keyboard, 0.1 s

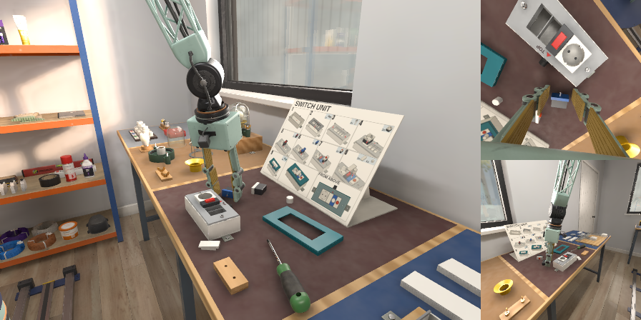R -52 360 752, 9 98 18, -89 0 45, 61. Base. Camera 390, -1 33 94, 100 3 0

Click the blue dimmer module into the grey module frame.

> x36
